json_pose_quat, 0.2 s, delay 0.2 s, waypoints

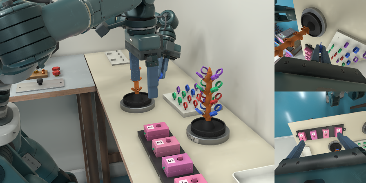R 315 -362 227, 0 0 -100, 0 100 0, 110. L 503 10 103, -37 -47 -80, 92 -3 -40, 8. Base. Camera 73 -1092 515, 27 89 -37, 95 -31 -5
{"right": {"position": [0.315, -0.362, 0.227], "rotation": [0.000, 0.000, 1.000, 0.000], "gripper": 0.110}, "left": {"position": [0.503, 0.010, 0.103], "rotation": [0.029, 0.647, 0.695, -0.314], "gripper": 0.008}, "base": [0.000, 0.000, 0.000]}

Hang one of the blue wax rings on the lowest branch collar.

{"left": {"position": [0.478, 0.006, 0.105], "rotation": [-0.080, 0.610, 0.684, -0.391], "gripper": 0.005}}
